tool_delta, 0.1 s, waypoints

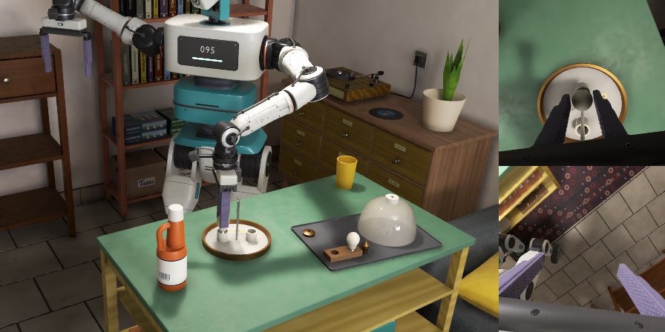R -554 540 1846, 0 100 0, -97 0 23, 128. L -33 838 1457, 0 100 0, -20 0 98, 40. Base. Camera 914, 2 42 91, 100 -5 0

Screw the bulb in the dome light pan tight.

R500501500 L500500500500500499500 B501500500
